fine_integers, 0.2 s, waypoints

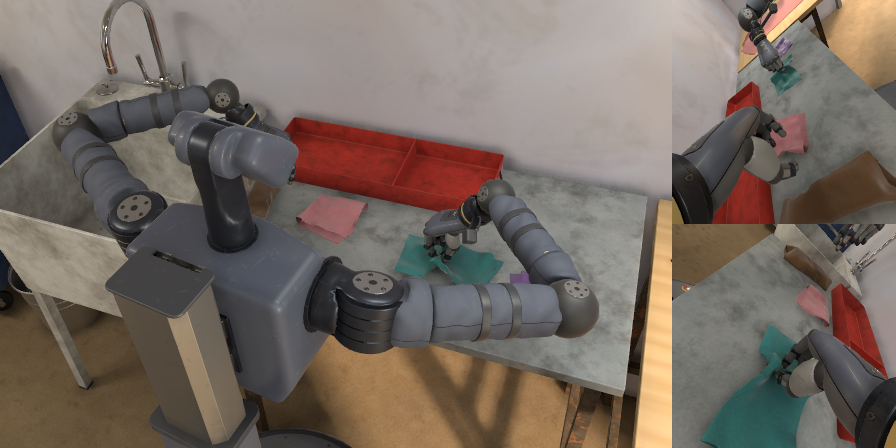R 475 -190 32, 0 -2 -100, -3 100 -2, 0, tips 15 41 122, 16 55 123, 6 45 63, -10 42 56, -22 42 51. L 440 197 153, 0 0 -100, -23 97 0, 27, tips 15 -18 124, 15 -76 125, 7 -44 74, -10 -40 66, -21 -39 60. Base. Camera -538 -555 1141, 62 39 -68, 48 -88 -6
47470,-18954,3194,467,-31361,290,0,1492,4096,12199,1633,5528,12337,641,4472,6292,-979,4249,5591,-2212,4175,5100,43963,19684,15294,3662,-31199,-34,2709,1476,-1773,12405,1517,-7590,12516,650,-4373,7445,-980,-3996,6586,-2144,-3875,5972,0,0,0

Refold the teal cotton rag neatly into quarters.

47487,-18978,4302,471,-31346,301,0,1720,5584,11596,1887,3946,11638,631,4410,6365,-988,4265,5580,-2148,4097,5167,43998,19670,15254,3661,-31196,-36,2738,1485,-1748,12406,1519,-7603,12516,615,-4370,7385,-984,-3992,6577,-2121,-3873,5983,-13,0,2
